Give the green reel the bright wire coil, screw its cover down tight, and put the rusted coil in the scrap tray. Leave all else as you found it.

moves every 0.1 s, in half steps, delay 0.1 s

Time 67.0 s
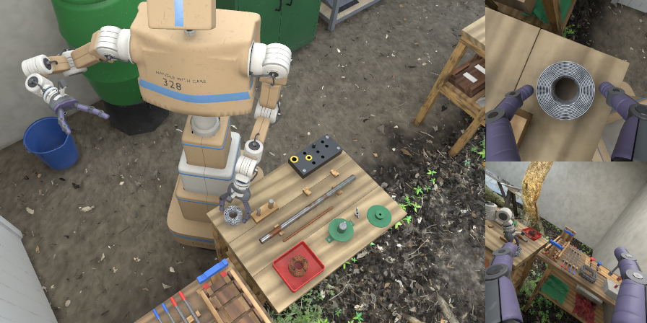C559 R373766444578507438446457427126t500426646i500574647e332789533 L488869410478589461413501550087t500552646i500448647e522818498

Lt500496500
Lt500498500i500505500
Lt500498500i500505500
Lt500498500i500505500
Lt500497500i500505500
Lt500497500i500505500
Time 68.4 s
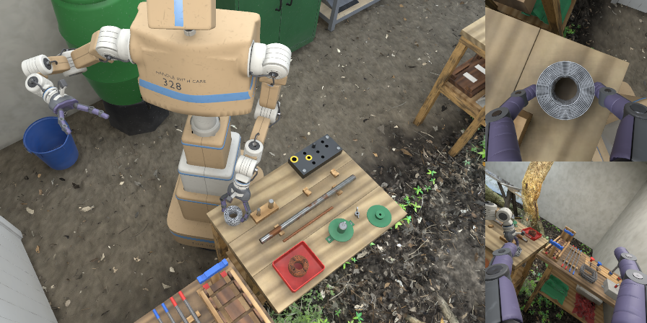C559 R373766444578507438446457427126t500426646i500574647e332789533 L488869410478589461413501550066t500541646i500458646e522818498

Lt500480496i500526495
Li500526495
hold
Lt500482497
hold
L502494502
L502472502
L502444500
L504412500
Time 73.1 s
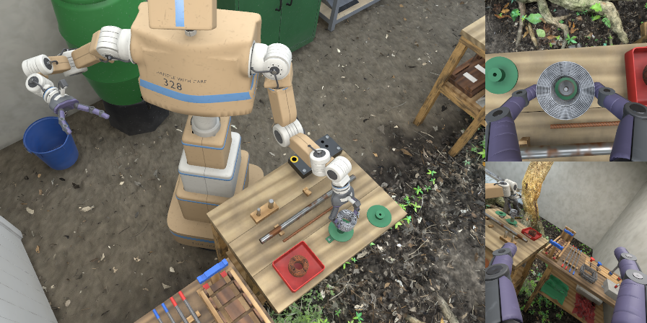C559 R373766443578507438446457427126t500426646i500574647e333788534 L592847395525590464417500444065t500540646i500459646e540814469

L498550504
L498548504
L498542504
L500530502
L500514502
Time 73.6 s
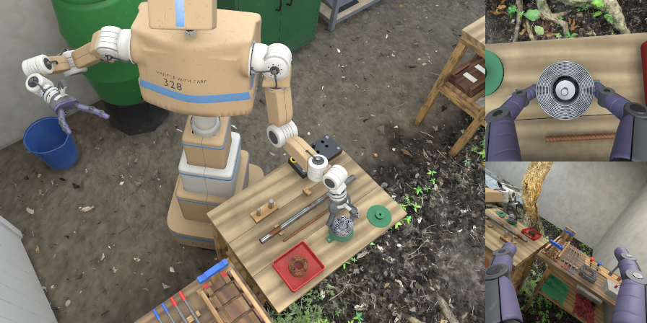C559 R373766443578507438446457427126t500426646i500574647e333788534 L592861395525590464417500444065t500540646i500459646e535814469

hold
hold
L500496504
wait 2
L500500502t500490499i500514499e504502504
Lt500501500i500501500
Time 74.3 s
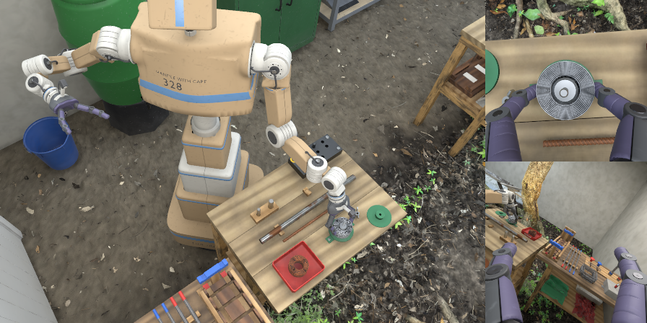C559 R373766443578507438446457427126t500426646i500574647e333789534 L592864395525590464417500444065t500540646i500459646e534814469

Lt500502500i500498500
L500498502t500504500i500496500
L500494502t500510500i500490500
L500486502t500511500i500489500
L500462502t500507500i500494500
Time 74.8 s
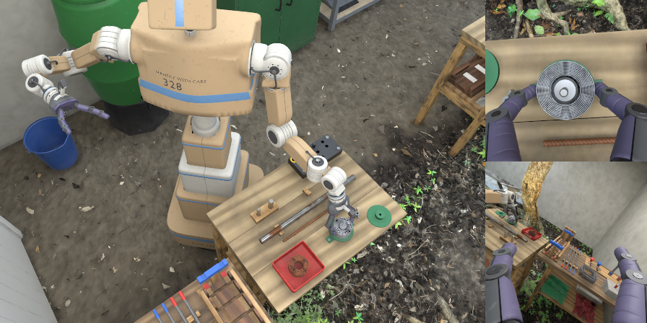C559 R373766443578507438446457427126t500426646i500574647e333789534 L591863395525590463417500444074t500545646i500454647e535815469

L502438502
L502430502
L504436504498498500500
L515452511498496498500
L529464523496492496500
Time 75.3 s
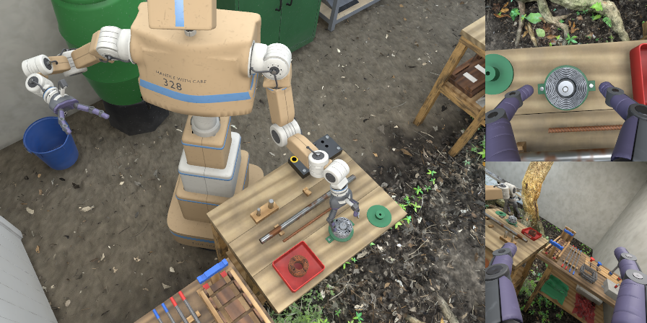C559 R373766444578507438446457427126t500426646i500574647e333789534 L592850395525589463418500443087t500552646i500448647e538814470

L550478542492486492500
L571486557487480489500
L581496566487478487500
L585502566487476487500
L583514560487476487500
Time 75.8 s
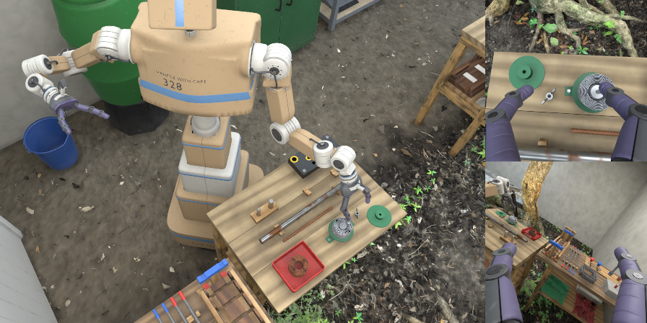C559 R373766444578507438446457427126t500426646i500574647e333789534 L605845406537584460426501433087t500552646i500448647e538815474

L576528549487478487500e479500489
L564546531489482488500e490498490
L551558518492486490500
L534556504494492494500
L520546499496496496500
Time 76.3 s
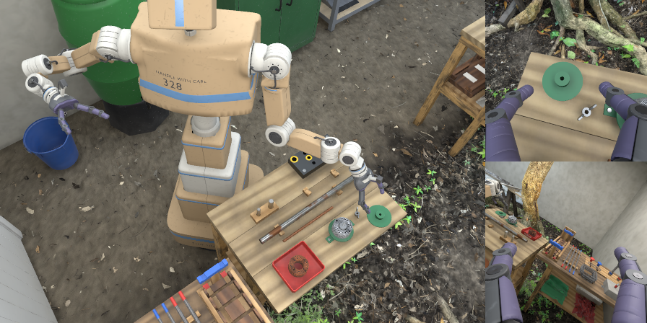C559 R373766443578507438446457427126t500426646i500574647e332788533 L624853417551576460438500421087t500552646i500448647e534815471

L508526498
L502508500500498498500
L500500500
hold
L502500500t500493500i500506500
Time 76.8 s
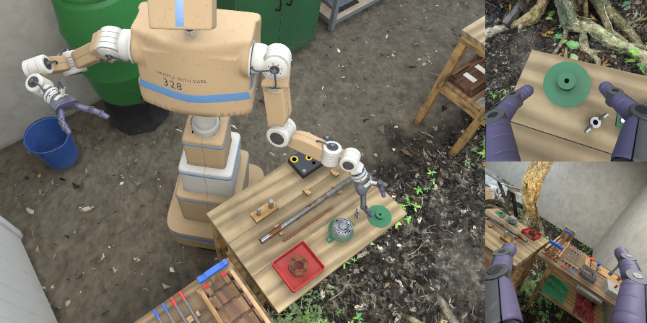C559 R373766444578507438446457427126t500426646i500574647e333789533 L626860416554574460440500420087t500552646i500448647e534815470

L508514496t500487500i500512500
L514530489i500512500
L519540485i500512500
L521542487t500497500i500512500
L520540489t500496500i500505500
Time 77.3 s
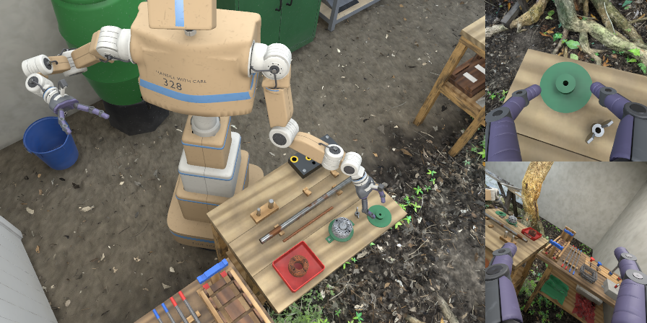C559 R373766444578507438446457427126t500426646i500574647e333789533 L629865414554574460440500420063t500540646i500460647e537814469

L514532489t500496500i500505500
L508518494t500495500i500504500
Lt500495500
Lt500499500i500502500
Lt500493499i500511498
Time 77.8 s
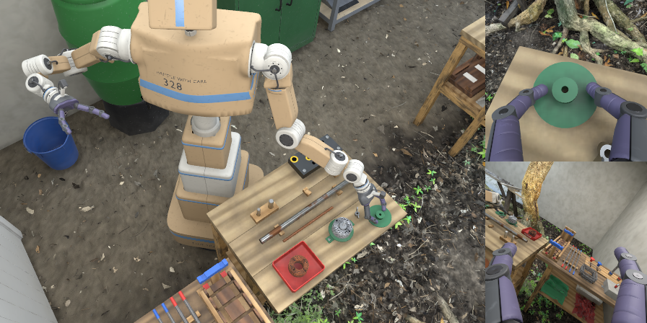C559 R373766443578507438446457427126t500426646i500574647e333789534 L632873412554574460440500420049t500534646i500468647e542812467

Lt500492498i500513497
Lt500495500i500505500
Lt500497501i500497501
Lt500502501i500498501
Lt500496499i500506499
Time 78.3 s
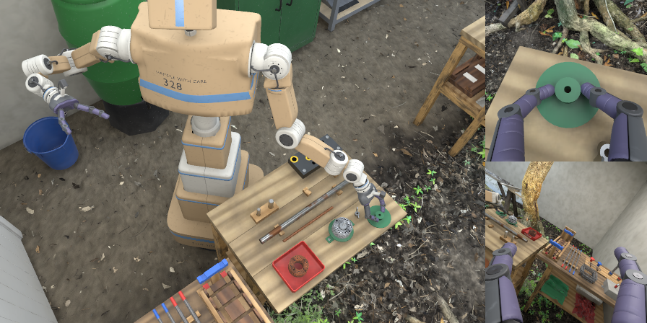C559 R373766443578507438446457427126t500426646i500574647e333789534 L632873412554574460440500420034t500527646i500476646e542812467

Lt500492498i500514497
Lt500496500i500504500
Lt500499500i500501500
Lt500495499i500507498
Lt500491497i500514495
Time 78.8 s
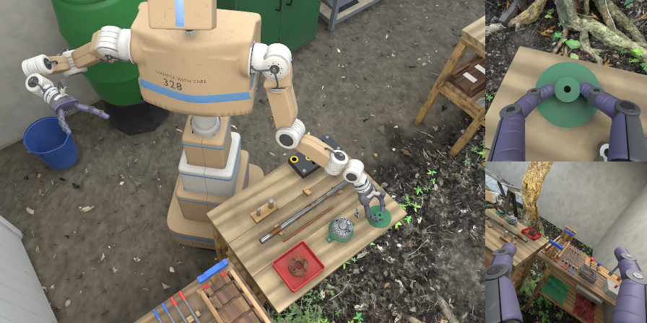C559 R373766444578507438446457427126t500426646i500574647e333789533 L632872412554574460440500420031t500526646i500478646e542812467

Lt500490497i500515495
Lt500489497i500515495
hold
hold
hold
hold
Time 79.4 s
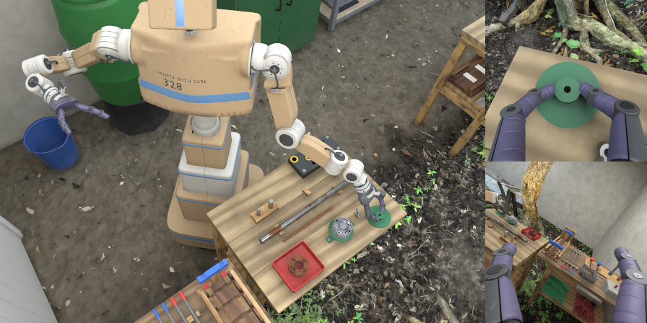C559 R373766443578507438446457427126t500426646i500574647e333789533 L632873412554574460440500420028t500525646i500480646e542812467

L502498502
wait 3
L500474500
L500446500
L502416500
L500402502
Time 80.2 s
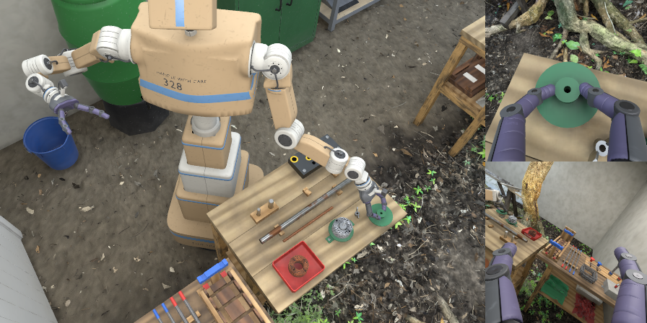C559 R373766443578507438446457427126t500426646i500574647e333789533 L632866411554574460440500420028t500525646i500480646e541812467

L490404498500502500500
L480416495500506500500e496504506
L463436488500510500500
L447452480500512500500
L427472471500518500500
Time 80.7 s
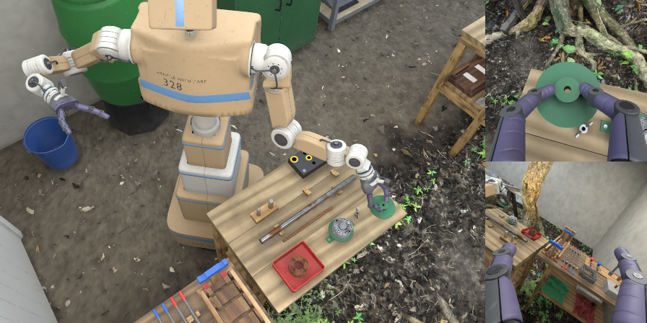C559 R373766444578507438446457427126t500426646i500574647e333789533 L626845409552574457436500423028t500525646i500480646e539813467

L412488466500522502500
L402496462500524502500
L400498461500524500500
L408502464498522500500
L419508470498520500500
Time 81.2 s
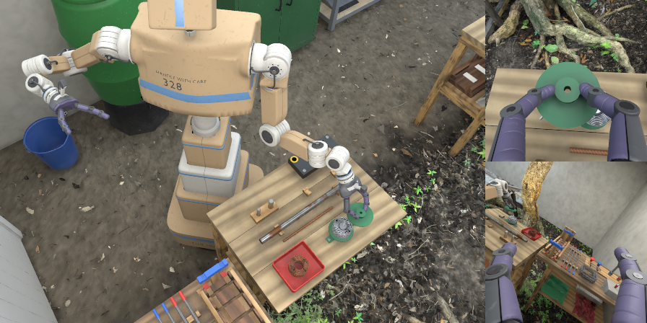C559 R373766443578507438446457427126t500426646i500574647e332789533 L602843400543574449423500436028t500525646i500480646e528816471

L443514479500514502500
L469518489500508502500
L490514496
L498504500500502500500
hold
